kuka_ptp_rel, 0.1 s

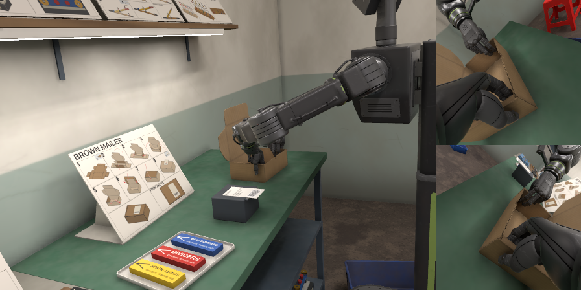R joints 70 41 -93 88 106 -48 -56, 499 -106 45, 1 -1 -100, 2 100 -1, 4, tips 11 27 104, 18 43 102, 4 44 101, -8 37 46, -19 35 43. L joints 63 43 -84 93 91 -50 -40, 491 108 43, 0 5 -100, -15 99 5, 15, tips 11 -25 105, 20 -52 105, 6 -54 104, -8 -37 47, -19 -35 43. Torso joints 740. Base. Camera -210 1387 517, 55 -80 -24, -83 -54 -9

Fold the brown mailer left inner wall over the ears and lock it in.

R: GRIP(0.1)
L: PTP_REL {A1 -0.36, A2 0.29, A3 0.30, A4 0.12, A5 0.43, A6 0.51, A7 -0.42}
L: GRIP(0.1)
